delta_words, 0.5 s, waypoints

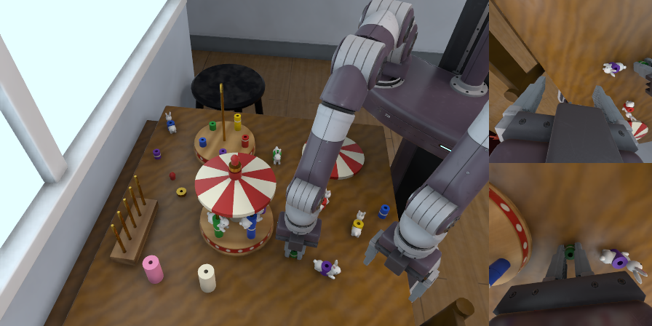R 121 813 466, 0 100 0, 97 0 -24, 19. L 297 702 348, 0 100 0, -68 0 73, 94. Base. Camera 829, 0 73 68, 100 0 0

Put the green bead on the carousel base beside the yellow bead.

R right 14 up 26 away 26 cw 1 close 18 L right 0 tipaway 0 B500500500
